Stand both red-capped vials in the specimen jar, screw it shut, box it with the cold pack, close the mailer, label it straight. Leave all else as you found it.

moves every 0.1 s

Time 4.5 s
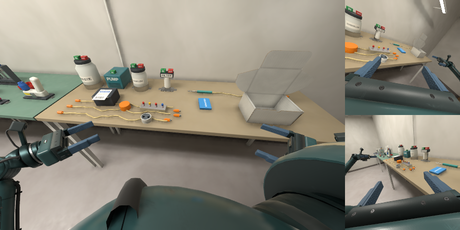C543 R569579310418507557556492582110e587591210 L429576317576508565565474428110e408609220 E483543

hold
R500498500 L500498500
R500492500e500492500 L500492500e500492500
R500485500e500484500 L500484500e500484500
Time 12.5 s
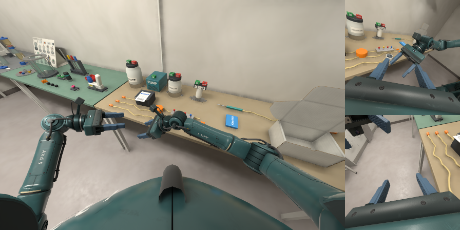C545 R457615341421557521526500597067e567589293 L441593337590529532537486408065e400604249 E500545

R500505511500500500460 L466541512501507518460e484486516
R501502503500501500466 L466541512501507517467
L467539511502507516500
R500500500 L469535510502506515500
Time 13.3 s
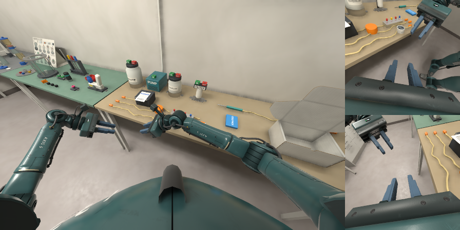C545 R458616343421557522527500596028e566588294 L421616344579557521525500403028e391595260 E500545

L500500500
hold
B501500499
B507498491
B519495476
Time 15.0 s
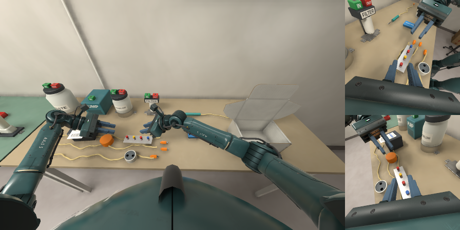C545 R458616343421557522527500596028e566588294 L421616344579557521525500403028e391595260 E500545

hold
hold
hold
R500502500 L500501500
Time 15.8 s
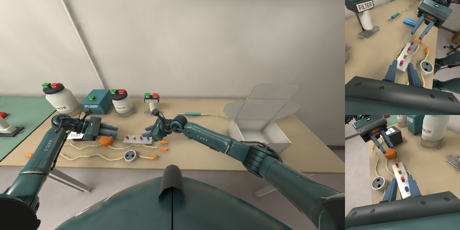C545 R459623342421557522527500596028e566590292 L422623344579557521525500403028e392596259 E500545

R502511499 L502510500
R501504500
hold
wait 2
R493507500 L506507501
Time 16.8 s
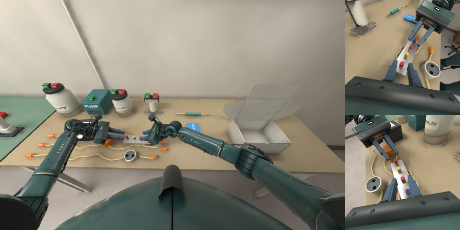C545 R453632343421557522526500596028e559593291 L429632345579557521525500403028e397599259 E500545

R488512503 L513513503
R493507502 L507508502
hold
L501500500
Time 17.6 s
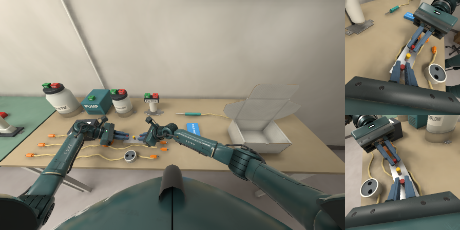C545 R449635344421557522527500596012e555593291 L433636346579557521525500403012e399600260 E500545

hold
hold
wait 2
R500488500 L500489500
R500475499 L500478499e497499498
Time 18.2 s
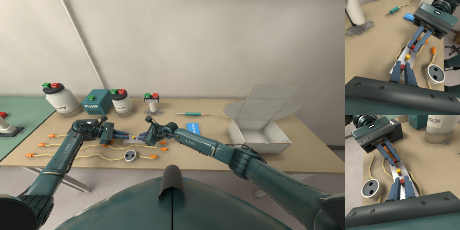C545 R449632344421557522527500596012e555593291 L433633346579557521525500403012e398600260 E500545

R500463497 L500468497500499500500e495498495
R500460492 L500466492500497500500e492499488
R500462481 L500473478500491500500e490503467
R499469469 L500486465500487499500e494507448
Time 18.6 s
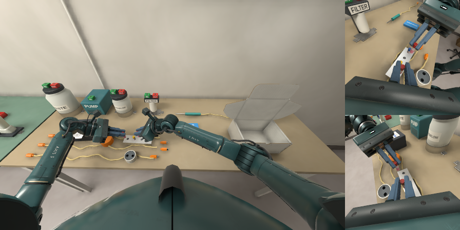C545 R449617338421557522527500596012e559590293 L433621339577558528534500406012e395600253 E500545

R500481468 L500503461500486499500e501509441
R500493475 L500518466500487499500
R500500487 L501523476499491500500
L500517486499495500500
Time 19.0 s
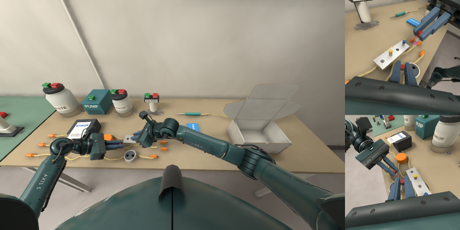C545 R449613329421557522527500596011e562592291 L433627327572557540548500412012e397603232 E500545

L500509494500497500500
L500504498
L500501500500500500500
hold
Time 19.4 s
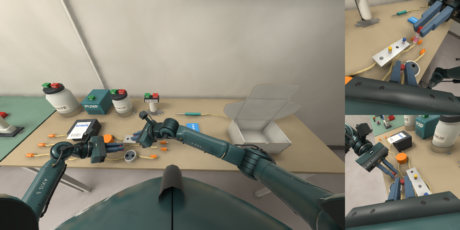C545 R449613329421557522526500596011e562592290 L433629326571557541550500413012e398603229 E500545

hold
hold
hold
L507500495
L514500490
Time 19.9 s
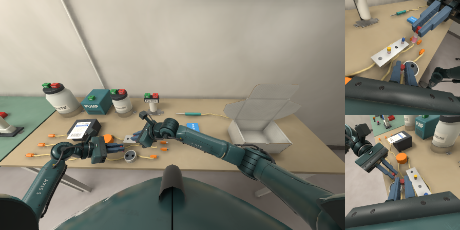C545 R449613329421557522526500596011e562592290 L434629326571557541550500413012e398603228 E500545

L517500487
L514501488
L509502493
hold
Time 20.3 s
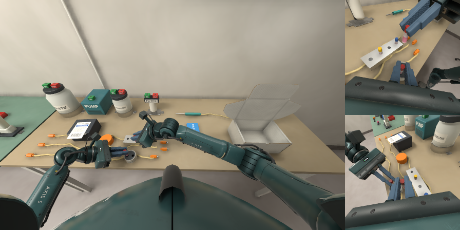C545 R449613329421557522526500596011e562592291 L440629321571557541550500413012e400604224 E500545

L500501500
hold
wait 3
L500502500
L499504500
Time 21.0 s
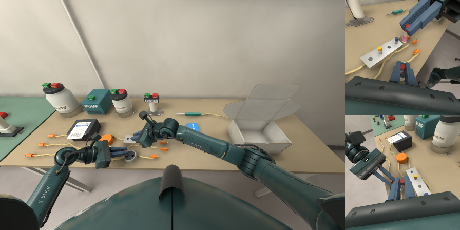C545 R449613329421557522526500596011e562592290 L440629321571557541550500413012e400604224 E500545

L500505500
L500506500
L500506500
L500506500
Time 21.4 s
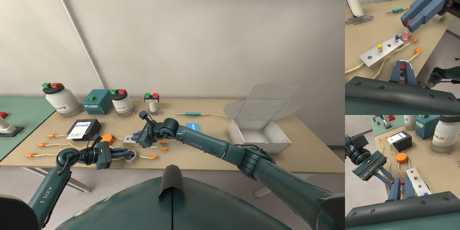C545 R449613329421557522526500596011e562592290 L439632321571557541550500413012e401604224 E500545

L500506500
L500506500
L500506500
L500506500
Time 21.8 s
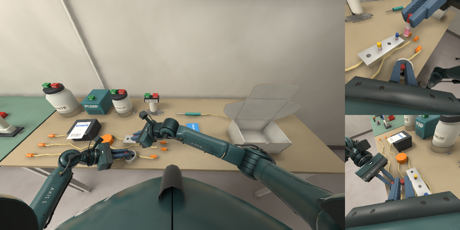C545 R449613329421557522526500596011e562592290 L440635321571557541550500413012e401605223 E500545

L500506500
L500505500
hold
hold
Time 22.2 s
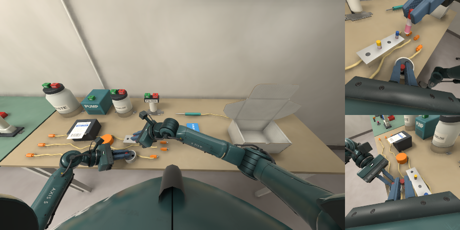C545 R449613329421557522526500596011e562592291 L440636321571557541550500413012e402605223 E500545

L500501500500500500510
hold
hold
hold
L500499500
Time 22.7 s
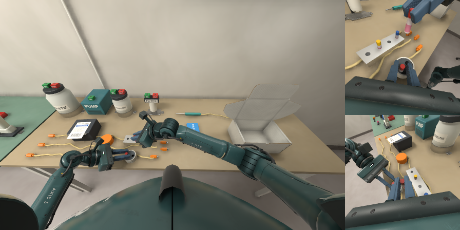C545 R449613329421557522526500596011e562592290 L440637321571557541550500413022e402605223 E500545

Le503501500
hold
hold
hold
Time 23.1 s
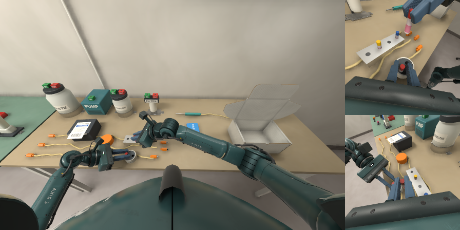C545 R449613329421557522526500596011e562592290 L439636321571557541550500413022e403605223 E500545

R497505491 L498495499
R494511483 L496488498500500500540
R493522482 L494483497499499500540
R495532486 L491481498498496500540
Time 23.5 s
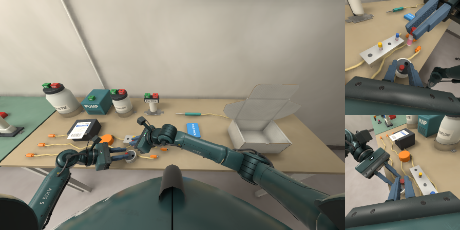C545 R447618324421557522526500596011e561596287 L438632320571557541550500414034e401604223 E500545

R498531492 L486486505492486499540
R499523497 L483493513486477499540e503502501
R500511500 L481498517483471498534e507505505
L481500517483470498500e508506508
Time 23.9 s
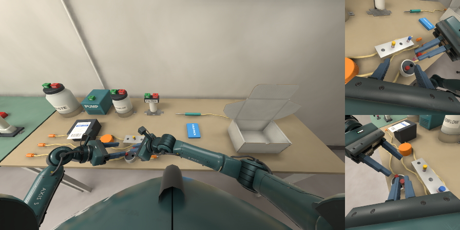C545 R447628322421557522527500596011e560599284 L432628324559564549572486433070e401604223 E500545

R500500500 L480501516483470499500e508507511
L480501515482469499500
L480502515482470498500
L480502515483469498500
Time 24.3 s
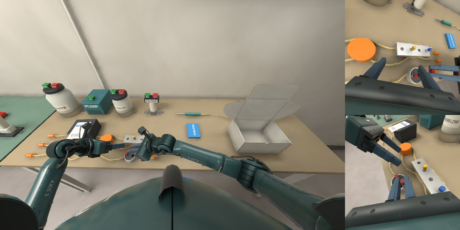C545 R447628322421557522527500596011e560599284 L423629331537576553593472475086e404607229 E500545

R500500500 L481502514483469498500
L481501513482470499500e511505533
L481501513482470499500e508502537
L482501512482470498500e494495535
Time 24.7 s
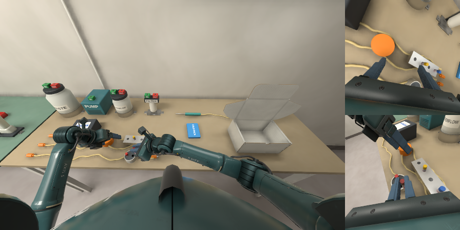C545 R447628322421557522527500596011e560599284 L415629337517588544592470524086e408609243 E500545

L482501511483470498500e481486533
L482500511483470499500e475480534
L483500511482470499500e477478535
L483500511483470498500e480477536
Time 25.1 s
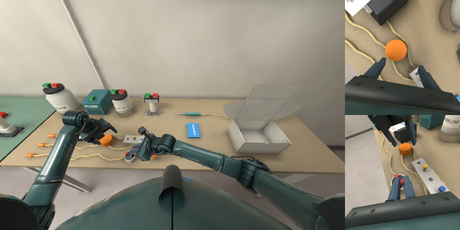C545 R447628322421557522527500596011e560599284 L407630341503597524571481567086e399602258 E500545

L484500510484471498500e484475534
L486500509485474499500e487475531
L489499507488479499500e490478525
L493500505492486499500e494485517
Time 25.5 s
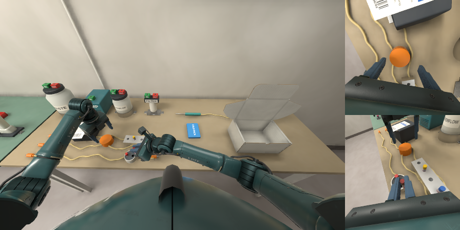C545 R447628322421557522527500596011e560599283 L401630345499600504541497591086e394592270 E500545

L496499502496493499500e497492508
hold
L500500500500500500500
hold
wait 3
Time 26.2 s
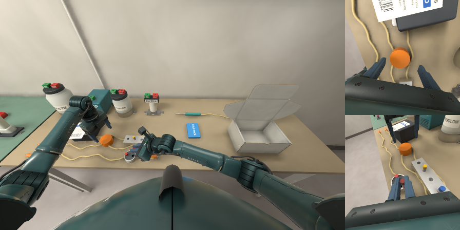C545 R447628322421557522527500596011e560599284 L400630346500600500535500594086e393590273 E500545

R493501495
R488501490
R489502491
R496502497
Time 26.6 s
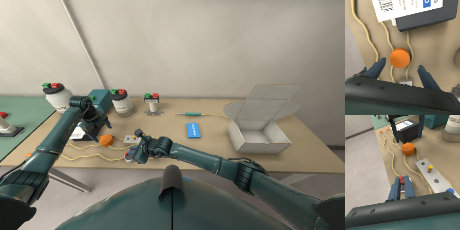C545 R443628319421557522527500596011e558600282 L400630346500600500535500594086e393590273 E500545

R500502500
hold
hold
hold
R500501500
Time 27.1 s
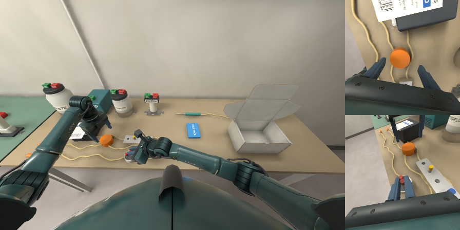C545 R443629319421557522527500596011e557600282 L400630346500600500535500594086e393590273 E500545

R500502500
R499503500
R499504500
R500506499
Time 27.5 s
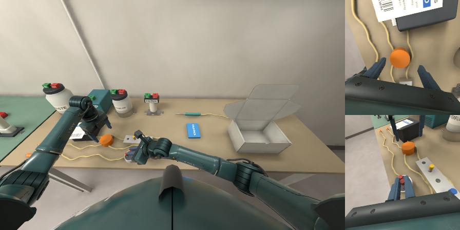C545 R443630319421557522526500596011e557600282 L400630346500600500535500594086e393590273 E500545

R501506499
R501506500
R500506501
R500506500
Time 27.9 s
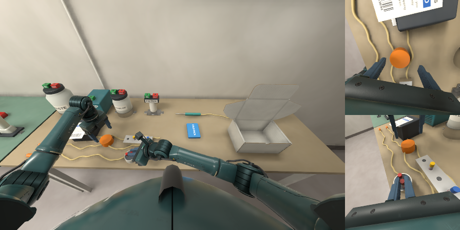C545 R443633319421557522527500596011e557601281 L400630346500600500535500594086e393590273 E500545

R500506500
R500506500
R500506500
R500505500
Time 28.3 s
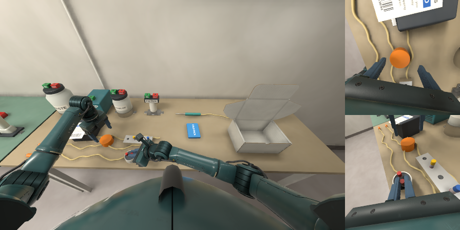C545 R443636319421557522527500596011e557601281 L400630346500600500535500594086e393590273 E500545

hold
hold
R500500500500500500510
hold
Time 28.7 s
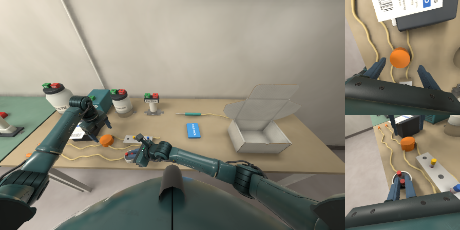C545 R443636319421557522527500596014e557601280 L400630346500600500535500594086e393590273 E500545

hold
hold
hold
hold
R502494500 L500509497500500500492e495499496
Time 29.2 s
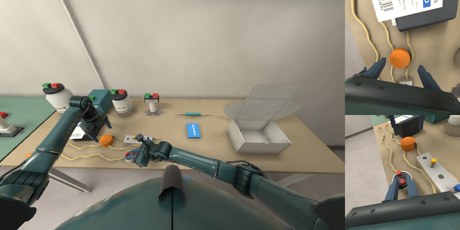C545 R443636319421557522527500596021e557601280 L400630346500600500535500594085e393590273 E500545

R505487499500500500540 L499519495e492499492
R508481498500500500540 L499527495e495502491
R513479497501501502540 L500527497
R524481496503503509540 L500524499
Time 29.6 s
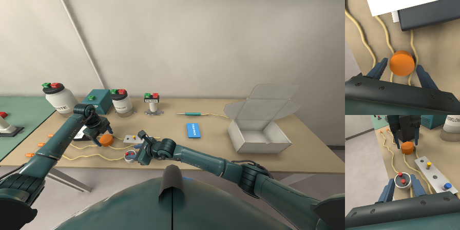C545 R448628318420555523528500596047e561601280 L400640344500600500535500594078e392590270 E500545

R536485493505505515538 L500518500
R543487492507507518500 L501510500
R543487491507507518500
R541489491507506518500e540501458
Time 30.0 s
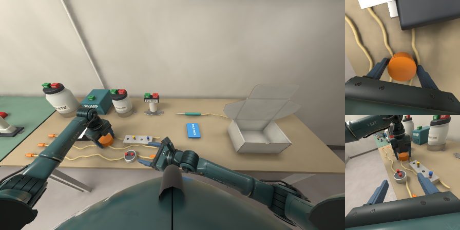C545 R465622315412531535537499593080e580604266 L400644344500600500535500594078e393591270 E500545

R537490493506506516500e533498464 L499500500
R529493496505505512500e525495476
R519495497503503508500 L499500500500500500477
R509497498502502505500
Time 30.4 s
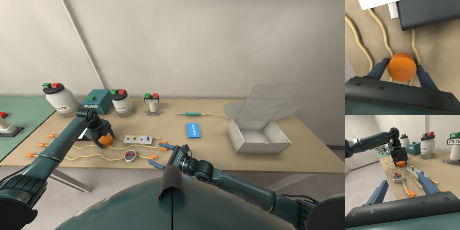C545 R476619313410515542542500591080e591603255 L400644344500600500535500594072e392591269 E500545

L500500500
R500500500500500500500
hold
hold
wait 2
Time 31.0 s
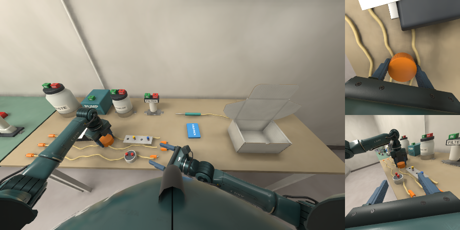C545 R476619313410514542543500590080e591602254 L400644344500600500535500594064e392591269 E500545

L501488499
L505476497500499500500
L517469490500495500500e489492497
L531471482500492500500e485490495
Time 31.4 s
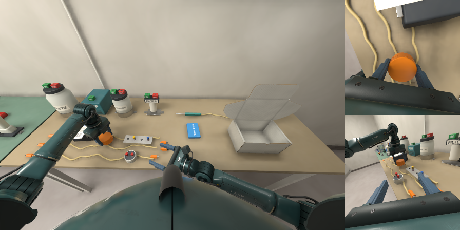C545 R476619313410514542543500590080e591602254 L402638343500600500533500594064e390589269 E500545

L539476476500490500500e487491494
L544480474499490499500e489491497
L546485473499489499500e491489502
L547488473499488499500e496492504
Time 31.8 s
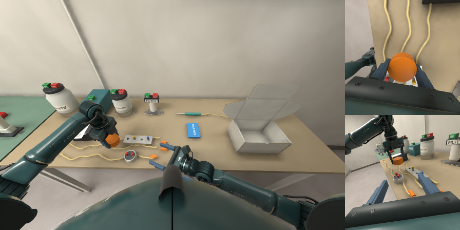C545 R476619313410514542543500590080e591602254 L420627332500600501518499598064e385585267 E500545

L547493472499489499500e501496506
L543496475499490500500e504499508
L534499480499492500500e504499509
L523499487500494499500e504501506
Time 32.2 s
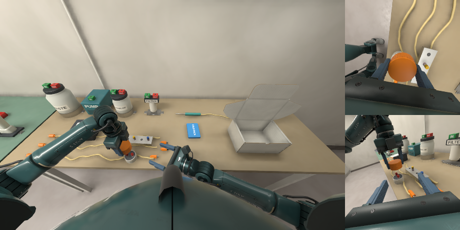C545 R476619313410514542543500590080e591602254 L438625322499600500503500600064e386584270 E500545

L512500493500497499500e503502502
hold
hold
hold
hold
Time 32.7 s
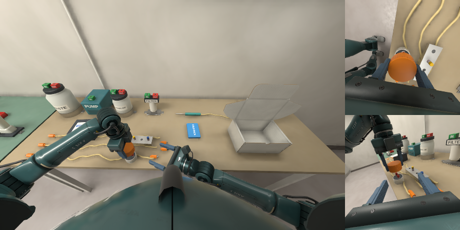C545 R476619313410514542543500590080e591602254 L441625320500600500501500600064e387585271 E500545

L499510500
L499521500
L499526500
L500525500
